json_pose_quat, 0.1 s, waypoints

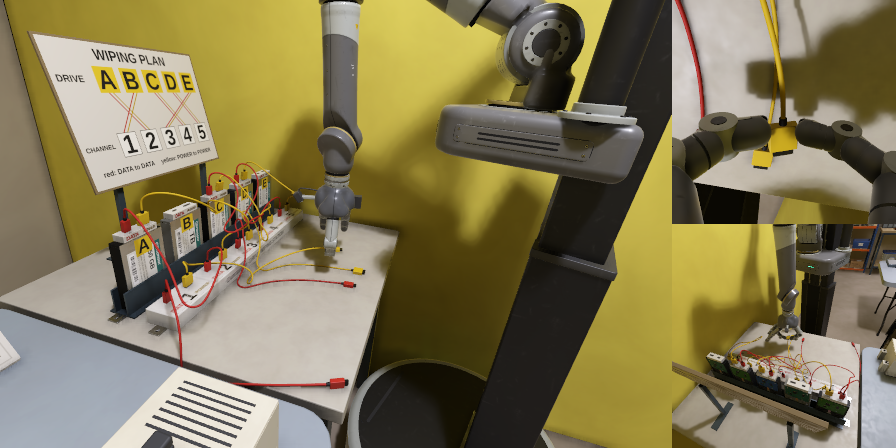R 394 116 55, 2 -2 -100, 55 -84 3, 17, tips 0 -22 158, 30 118 163, 0 19 160, -30 118 162. Base. Camera -53 755 454, 52 -76 -39, -80 -59 8
{"arm": {"position": [0.394, 0.116, 0.055], "rotation": [0.014, 0.959, 0.285, 0.008], "gripper": 0.017, "thumb": [0.000, -0.022, 0.158], "index": [0.030, 0.118, 0.163], "middle": [0.000, 0.019, 0.160], "ring": [-0.030, 0.118, 0.162]}, "base": [0.000, 0.000, 0.000]}

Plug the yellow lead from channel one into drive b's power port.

{"arm": {"position": [0.395, 0.116, 0.063], "rotation": [0.021, 0.958, 0.285, 0.006], "gripper": 0.003, "thumb": [0.000, -0.016, 0.155], "index": [0.030, 0.110, 0.168], "middle": [0.000, 0.010, 0.156], "ring": [-0.030, 0.111, 0.167]}}
